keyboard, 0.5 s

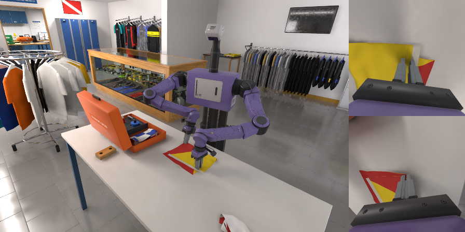R 98 749 1211, -22 95 -22, 68 31 67, 3. L 162 762 954, 0 100 0, -75 0 -67, 12. Base. Camera 776, 1 41 91, 100 -2 0

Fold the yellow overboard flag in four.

L> a12 s3 e3
